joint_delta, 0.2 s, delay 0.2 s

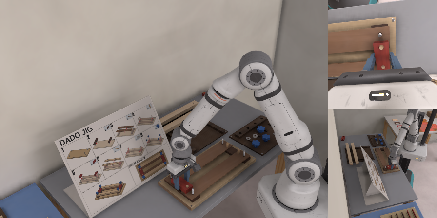R joints 21 24 124 0 33 38, 458 -152 899, 0 0 -100, 85 53 0, 42. Torso joints 492. Base. Camera 665 849 1922, -12 -83 -55, -98 17 -4

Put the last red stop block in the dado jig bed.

R500477496500527500511
